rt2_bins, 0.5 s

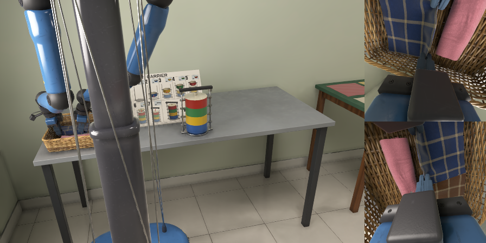R 397 223 42, 29 27 -92, 96 -3 29, 2. L 402 338 42, 30 -6 -95, -95 2 -30, 5. Base. Camera -1097 -84 715, 90 -15 -42, -18 -98 -4

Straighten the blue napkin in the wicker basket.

0 134 128 130 128 128 130 200 134 127 130 128 128 128 196 128 128 128
